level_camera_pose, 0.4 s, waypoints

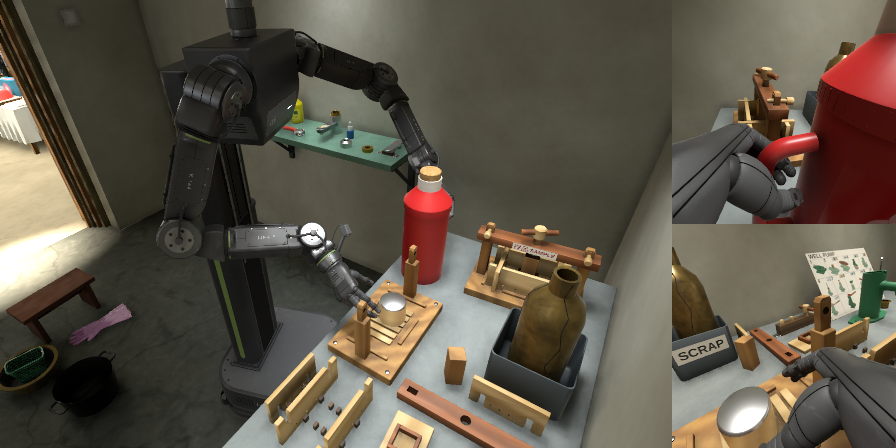R 55 669 677, 74 67 2, 3 0 -100, 81, tips 13 -11 103, 19 86 105, 5 90 105, -8 33 55, -18 33 50. L 256 627 940, -37 67 -65, -87 1 50, 12, tips 13 -27 104, 18 -51 106, 3 -52 105, -10 -52 102, -24 -54 92. Base. Camera 769, -3 56 83, 100 5 0
R514667419574567502503500400081t500500500i500500500m500500500r500500500l500500500 L564657485463567435413501550012t500500500i500500500m500500500r500500500l500500500 B500500500

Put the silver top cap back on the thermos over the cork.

R522674419574567502503500400076t500508501i501498500m500495500l500500499 Lm500499500
